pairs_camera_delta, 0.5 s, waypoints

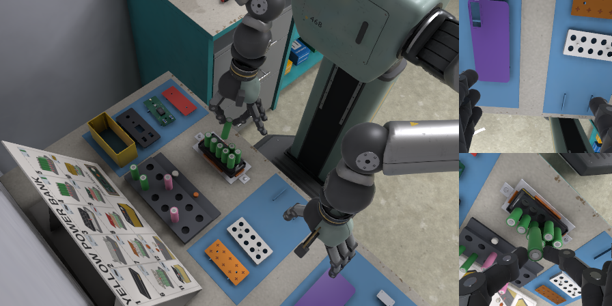R 1 -80 1008, -19 62 76, 98 12 15, 13, tips 0 -16 145, 23 87 141, 0 14 146, -23 84 143. L 172 176 856, -6 52 85, -69 -64 34, 123, tips 0 71 145, 23 -69 147, 0 -69 147, -23 -69 147. Base. Camera 968, 6 -52 -85

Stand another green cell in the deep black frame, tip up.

R: position x=+2 y=+22 z=+45 rotation rx=+0.1 ry=+0.0 rz=+0.0 grip=-12 thumb thumb_x=+0 thumb_y=+10 thumb_z=-3 index index_x=+0 index_y=+0 index_z=+0 middle middle_x=+0 middle_y=-16 middle_z=-6 ring ring_x=+0 ring_y=+5 ring_z=-3 | L: position x=+0 y=+1 z=+0 rotation rx=-0.1 ry=+0.0 rz=-0.2 grip=-1 thumb thumb_x=+0 thumb_y=+0 thumb_z=+0 middle middle_x=+0 middle_y=+0 middle_z=+0 | base forward=+0 left=+0 turn_left=+0.0
